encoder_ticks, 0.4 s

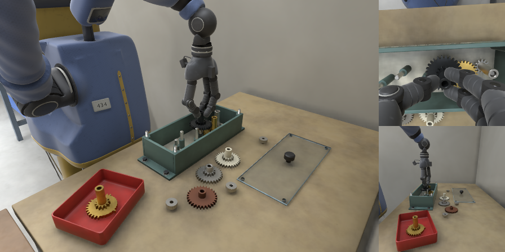R joints 139 15 -103 119 -66 41 114, 525 82 925, 0 -1 -100, 11 99 0, 5, tips 0 -14 176, 15 13 178, -15 14 177. Torso joints 353. Base. Camera 1000 -501 1283, -58 65 -48, 74 67 0
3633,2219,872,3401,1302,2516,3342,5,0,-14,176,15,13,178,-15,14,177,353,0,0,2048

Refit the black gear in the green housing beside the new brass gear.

3629,2217,868,3406,1308,2507,3347,0,0,0,170,15,3,173,-15,3,173,352,0,0,2048
